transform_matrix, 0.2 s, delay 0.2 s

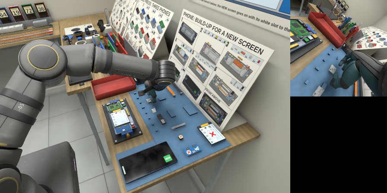R 508 269 20, 1 0 -100, 7 100 0, 14, tips 14 21 90, 14 58 91, 5 36 62. Base. Camera 302 -228 508, 26 70 -66, 92 -38 -5
matrix: -0.998 0.067 0.008 0.508 0.067 0.998 -0.002 0.269 -0.008 -0.001 -1.000 0.020; gripper: 0.014; thumb: 0.014 0.021 0.090; index: 0.014 0.058 0.091; middle: 0.005 0.036 0.062
base: 0.000 0.000 0.000

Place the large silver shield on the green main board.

matrix: -0.997 0.076 0.008 0.502 0.076 0.997 -0.003 0.273 -0.008 -0.002 -1.000 0.006
